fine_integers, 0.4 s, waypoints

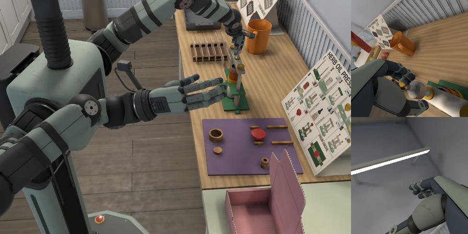R 475 -135 604, 70 70 11, 61 -67 42, 81, tips 13 -10 103, 18 89 104, 3 90 105, -11 90 102. L 460 613 244, 0 0 -100, -15 -99 0, 40, tips 13 -13 105, 20 -66 105, 5 -65 105, -8 -34 55. Base. Camera 584 -730 1032, -21 73 -65, 96 27 -1
47492,-13521,60425,-15919,-11141,-21325,8060,1253,-1034,10330,1775,8898,10428,330,8962,10529,-1055,8989,10218,45967,61310,24367,-31314,2327,78,3983,1304,-1297,10460,1969,-6554,10493,480,-6526,10513,-815,-3359,5532,0,0,0

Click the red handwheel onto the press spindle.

47484,-13506,60428,-15914,-11139,-21333,8060,1251,-1032,10330,1776,8896,10428,329,8961,10529,-1056,8987,10219,46041,61241,25674,-31314,2325,73,4039,1295,-1203,10460,1967,-6657,10492,477,-6598,10525,-818,-3369,5488,-6,-1,4
